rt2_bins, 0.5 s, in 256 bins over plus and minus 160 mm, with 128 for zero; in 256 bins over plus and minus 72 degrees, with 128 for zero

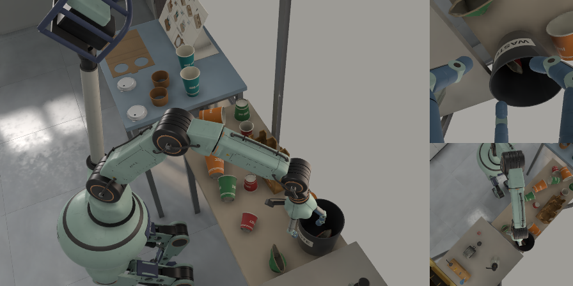R 549 -233 204, 15 -5 -99, 70 71 8, 79, tips 0 -47 147, 41 24 146, -41 24 147. Base. Camera 249 -868 1437, 5 63 -77, 99 -15 -6

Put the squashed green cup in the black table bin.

0 69 103 66 130 139 150 114 128 128 128 128 128 128 128 128 128 128 128 128
